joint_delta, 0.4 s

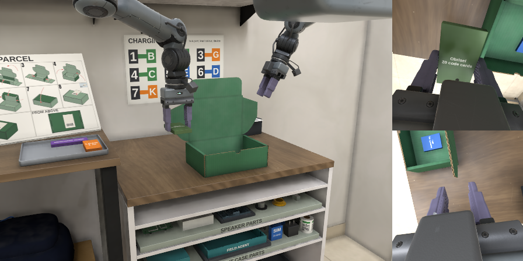R joints 92 57 -117 93 -45 20 46, 504 -273 233, 4 47 -88, 99 -11 -1, 35. L joints 76 28 -100 94 -74 -14 150, 448 128 166, 0 0 -100, -10 -100 0, 58. Torso joints 636. Base. Camera -471 575 414, 84 -47 -25, -49 -87 -1

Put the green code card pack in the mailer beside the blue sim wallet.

L461344479369528487523498
